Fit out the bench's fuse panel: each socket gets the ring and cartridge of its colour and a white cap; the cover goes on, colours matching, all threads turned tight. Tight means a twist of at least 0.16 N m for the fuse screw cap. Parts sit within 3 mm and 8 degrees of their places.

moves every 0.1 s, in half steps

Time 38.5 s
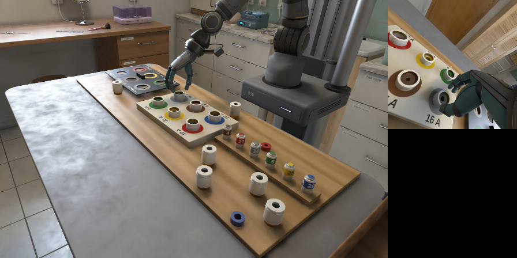C531 R492585452500600500409500459034t512516605i520563605m506563605e573490484

R500422500
R498420502
R498432504
R498458504
R498478502500502500500
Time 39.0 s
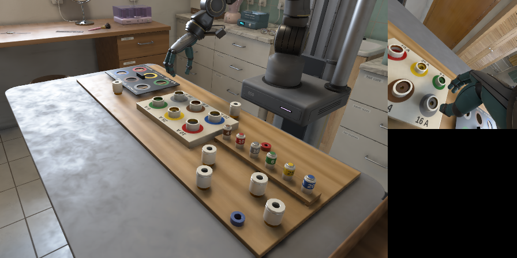C531 R492572452500600500409500458034t512516605i520563605m506563605e579489490

hold
hold
hold
hold
B500501500
B500509500
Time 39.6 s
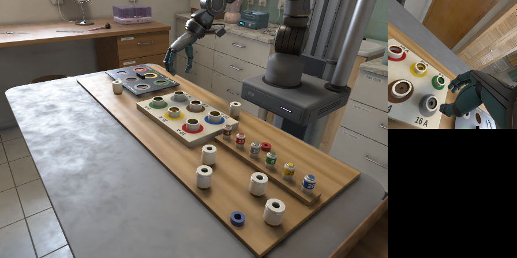C531 R492572452500600500409500459034t512516605i520563605m506563605e579488491

B501523500
R502498496 B503539500
B504552500
B504558500
B503558499
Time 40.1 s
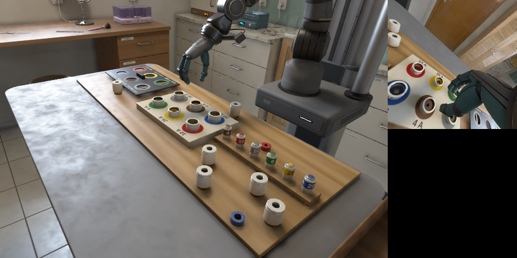C531 R505571433500600500409500459034t512516605i520563605m506563605e591488475

B503551499
B503540500
B502524500
hold
hold
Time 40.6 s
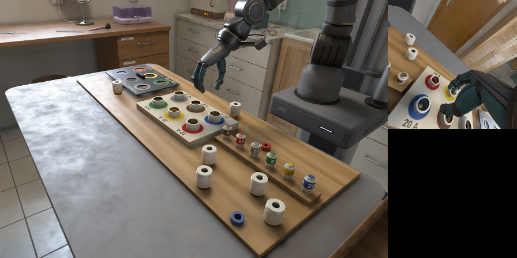C531 R513571421500600500409500459034t512516605i520563605m506563605e601488460

hold
hold
hold
hold
hold
R509494491500504500500t500499500i500501500m500501500
